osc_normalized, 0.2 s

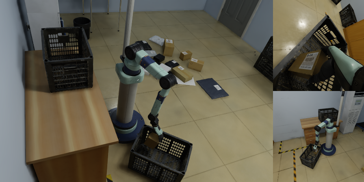R 421 143 312, -1 -27 -96, 66 72 -21, 96, tips 16 -9 123, 21 111 120, 4 109 125, -13 109 122, -28 103 103. Camera 1413 -630 1925, -66 34 -67, 35 93 13

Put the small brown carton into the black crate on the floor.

[-0.034, -0.010, -0.219, 0.000, 0.000, 0.000, -0.85, 0.000, 0.000, 0.000, 0.000, 0.000, 0.000, 0.000, 0.000, 0.000, 0.000, 0.000, 0.000, 0.000, 0.000, 0.000]
